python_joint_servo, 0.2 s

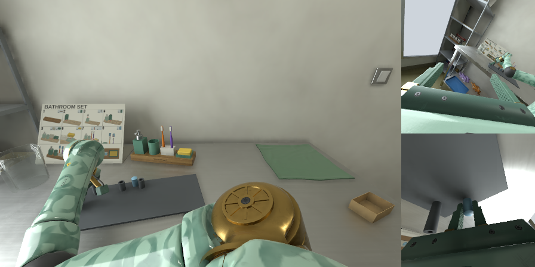R joints 77 -21 63 90 95 118 78, 615 -373 31, 42 5 -91, -11 99 0, 21. L joints -18 38 62 130 -83 78 -47, 365 381 193, 74 -66 -12, -62 -74 27, 110. Torso joints 273. Base. Head -75 23. Camera 118 -89 445, 24 -89 -38, -96 -26 0
right.servo_j([1.349, -0.365, 1.100, 1.567, 1.664, 2.066, 1.361])
right.gripper.move(0.021)
left.servo_j([-0.312, 0.668, 1.075, 2.274, -1.444, 1.368, -0.827])
left.gripper.move(0.110)
torso.move(0.273)
base.move(0.000, 0.000, 0.000)
head.move(-1.303, 0.395)

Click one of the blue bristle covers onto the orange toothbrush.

right.servo_j([1.354, -0.361, 1.086, 1.566, 1.650, 2.089, 1.356])
right.gripper.move(0.000)
left.servo_j([-0.312, 0.667, 1.074, 2.274, -1.444, 1.368, -0.828])
